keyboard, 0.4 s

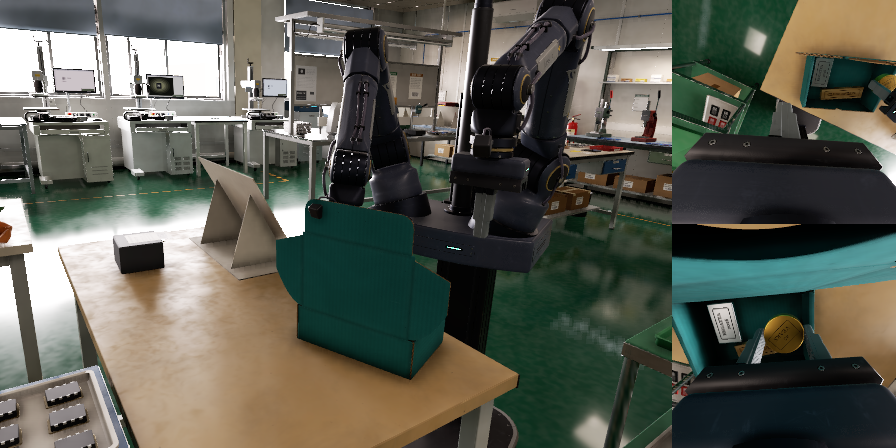R 14 370 881, -9 99 -14, -85 0 53, 55. L 247 215 748, -1 100 0, -84 -1 54, 0. Base. Camera 1290, 1 28 96, 100 -4 0

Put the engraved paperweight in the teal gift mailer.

R> d6 f83 s7 x10
